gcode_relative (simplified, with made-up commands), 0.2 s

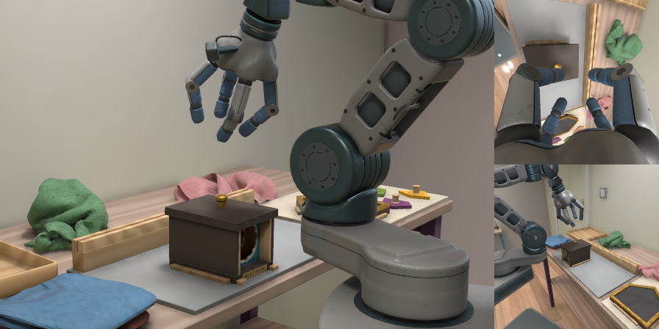R 379 -223 1040, 38 -20 -91, 29 -90 31, 60, tips 0 -40 158, 40 0 158, 0 40 158, -39 0 157. Base. Camera 62 1061 1248, 21 -96 -21, -98 -21 2

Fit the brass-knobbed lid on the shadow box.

M2
